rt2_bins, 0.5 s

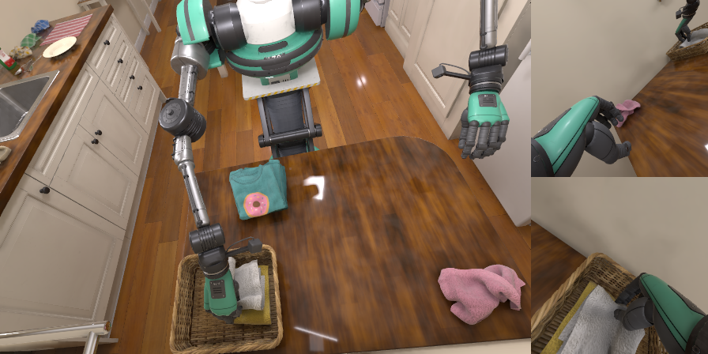R 743 -194 854, 0 0 -100, 100 -4 0, 4, tips 10 40 123, 17 57 125, 4 60 126, -13 54 123, -28 53 109. L 458 437 951, 40 -14 -90, -85 31 -43, 39, tips 15 -20 124, 21 -74 125, 4 -74 126, -13 -74 122, -28 -76 110. Base. Camera 853 16 1556, -56 -13 -82, 7 98 -20

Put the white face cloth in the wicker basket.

0 132 128 123 128 128 128 255 128 128 128 128 128 128 128 128 128 128 128 128 128 128 128 128 128 128 128 128 128 152 128 128 128 128 128 128 128 128 128 128 128 128 128 128 128 128 128 128
